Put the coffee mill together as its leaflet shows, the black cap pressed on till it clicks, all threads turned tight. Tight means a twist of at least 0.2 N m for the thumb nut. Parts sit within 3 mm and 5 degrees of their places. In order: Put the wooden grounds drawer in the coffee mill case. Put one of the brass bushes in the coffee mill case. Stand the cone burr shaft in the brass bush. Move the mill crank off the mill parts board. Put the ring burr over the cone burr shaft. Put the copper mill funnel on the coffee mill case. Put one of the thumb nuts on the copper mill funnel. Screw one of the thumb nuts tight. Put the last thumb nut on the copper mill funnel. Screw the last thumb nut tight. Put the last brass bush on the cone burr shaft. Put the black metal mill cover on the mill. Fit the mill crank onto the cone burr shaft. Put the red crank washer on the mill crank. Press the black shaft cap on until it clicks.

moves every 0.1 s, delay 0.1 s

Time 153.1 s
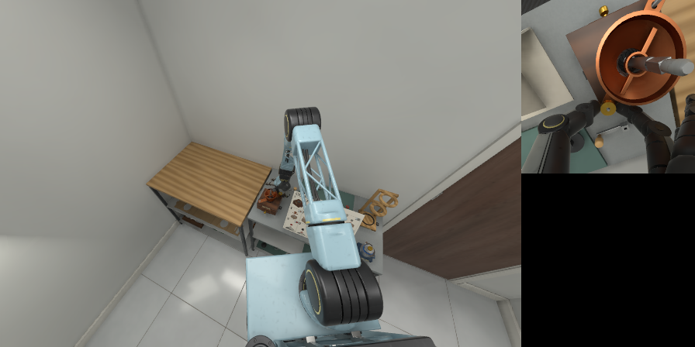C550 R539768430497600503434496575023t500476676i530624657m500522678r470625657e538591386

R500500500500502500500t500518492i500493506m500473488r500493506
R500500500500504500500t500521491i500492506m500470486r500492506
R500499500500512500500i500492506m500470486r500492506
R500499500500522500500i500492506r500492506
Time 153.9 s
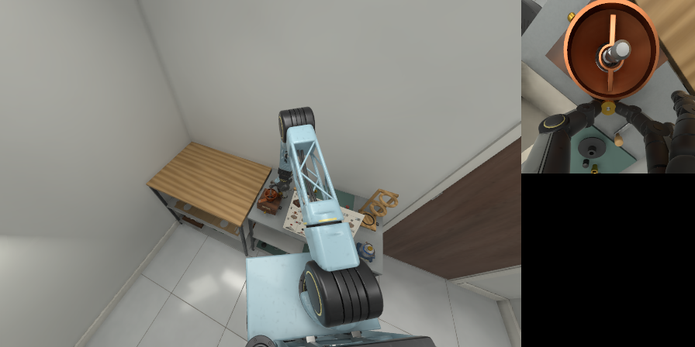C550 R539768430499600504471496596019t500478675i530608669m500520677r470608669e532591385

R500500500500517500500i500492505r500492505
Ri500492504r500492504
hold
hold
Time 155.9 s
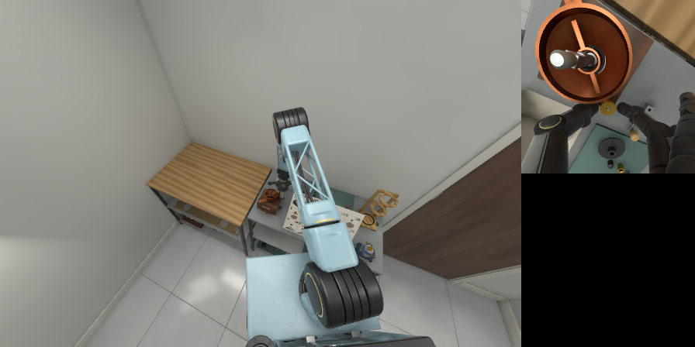C550 R539768430500600504496496600030t500472676i530620661m500526678r470619662e528592385

R500495500t500494500m500506500
R502491501
R506486502500501500500t500497500r500508493
R515487507500502500500
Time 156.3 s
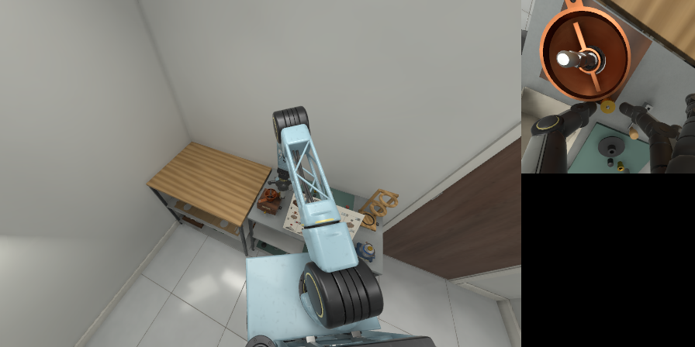C550 R539766430500600504496496600040t500467676i530624657m500531678r470619662e528590384

R526494513500504499500r500505496
R537502518500505499500
R545504522500506499500
R550503523500507499500
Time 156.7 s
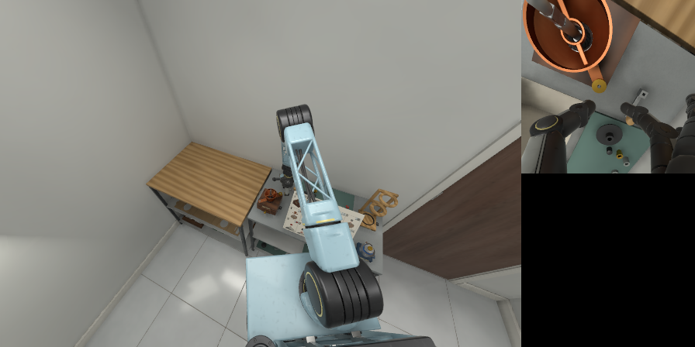C550 R550763435501600504501496600042t500466676i530624657m500532678r470624657e533589385

R552503521500507499500e521517507
R553504515500507499500
R554504508500506499500
R555503498501507499500
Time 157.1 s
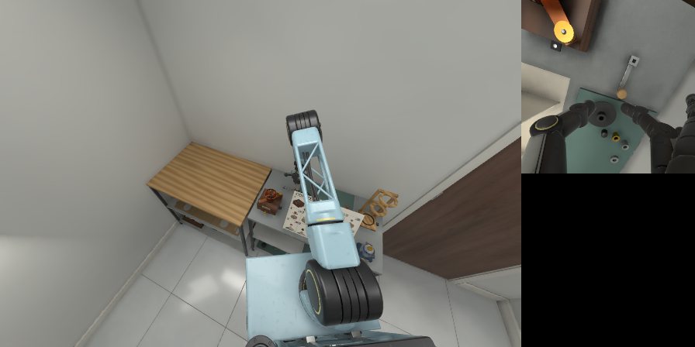C550 R571765444503600503511497599042t500466676i530624657m500532678r470624657e542597388

R554503489501509498500
R552504481500509498500
R550503477500508499500
R550503475500507499500
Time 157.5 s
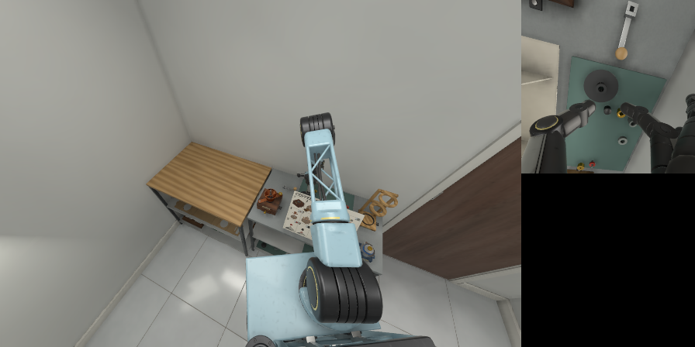C550 R594767440505600503523496597042t500466676i530624657m500532678r470624657e556599389

R550503473499507499500e529501497
R549503473499507498500
R548503474500507498500
R549503474500507499500
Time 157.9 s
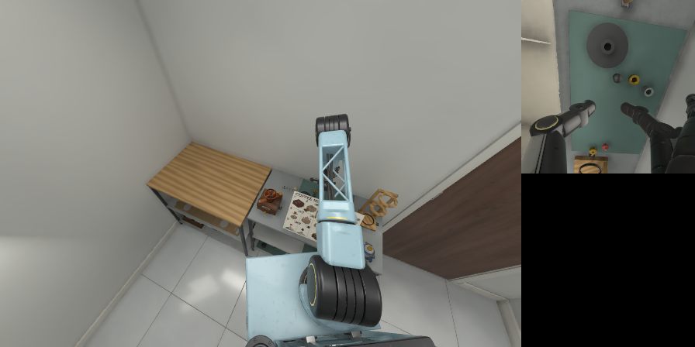C550 R616768429507600501533496594042t500466676i530624657m500532678r470624657e570599387

R550503473499507499500
R549504473499507499500
R548504474499507499500
R549503474500507498500
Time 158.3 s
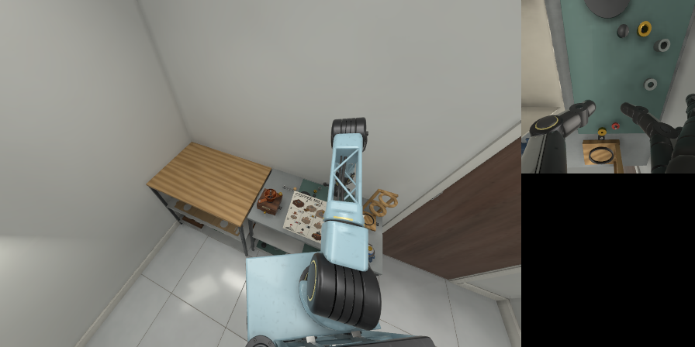C550 R637770418508600500543497590042t500466676i530624657m500532678r470624657e585600384

R549502474500507498500
R545503476500506499500e526508491
R540503479500506499500e522511493
R530508484499505499500e518512494
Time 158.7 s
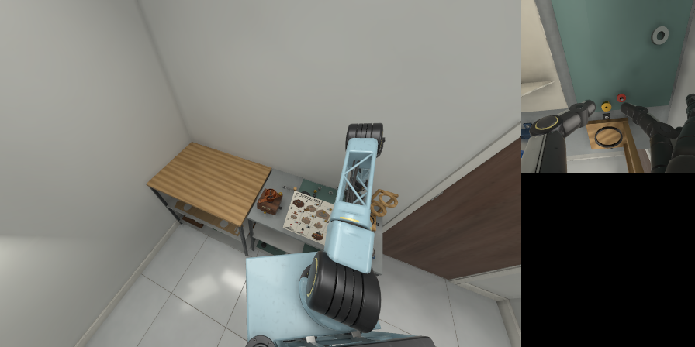C550 R658771408510599499552496585042t500466676i530624657m500532678r470624657e598603380

R518513490499504499500e512515497
R508515495e505515500
R502511499e502511501
R500505501e501504500
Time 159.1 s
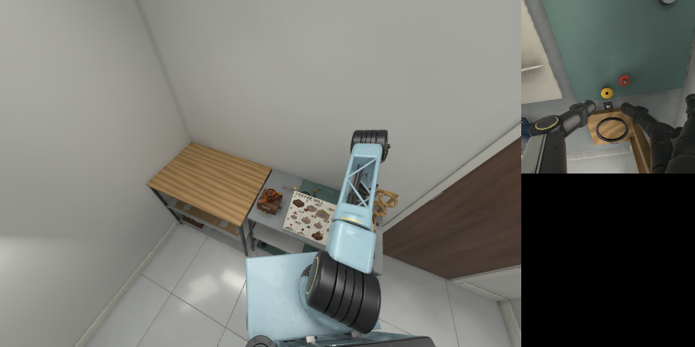C550 R667776402510599497557497582042t500466676i530624657m500532678r470624657e604609379

Re500501500
hold
hold
hold
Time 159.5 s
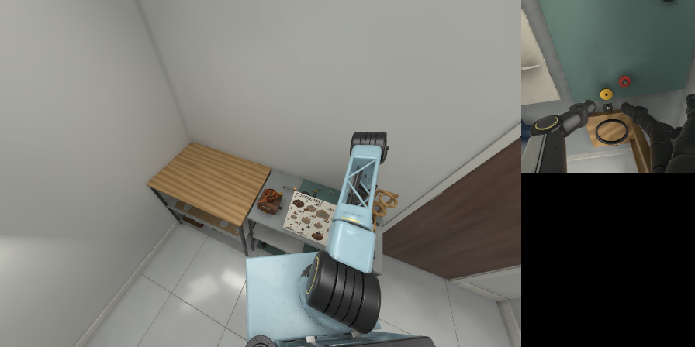C550 R667778403511599497557496582042t500466676i530624657m500532678r470624657e604610379

R499502500
R498505500
R497511500501500500500
R497517501
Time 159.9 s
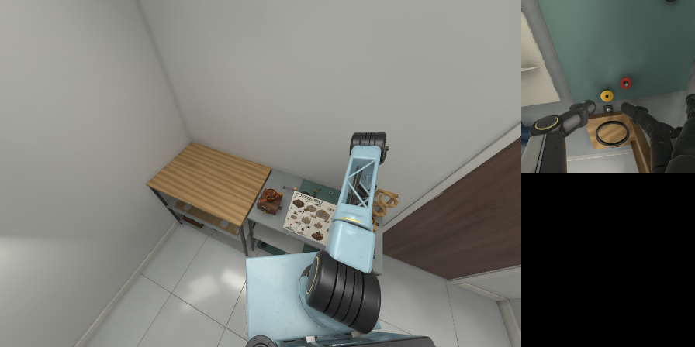C550 R666779403511599497557496582042t500466676i530624657m500532678r470624657e604611379

R498519500
R499518500
R500512500
R500505500
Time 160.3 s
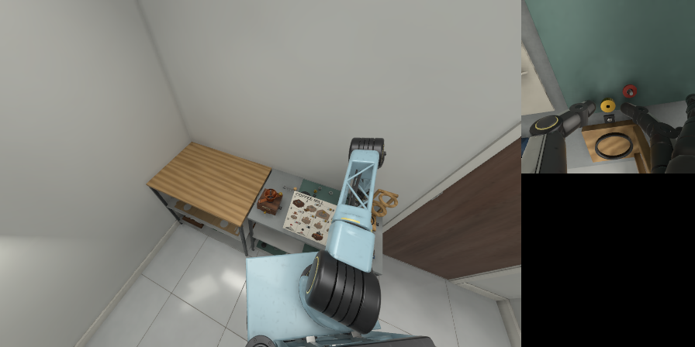C550 R666787403511599497557496582042t500467675i530624657m500532678r470624657e606617379

R500504500
hold
hold
Rt500502501m500497501
Rt500506501m500494501
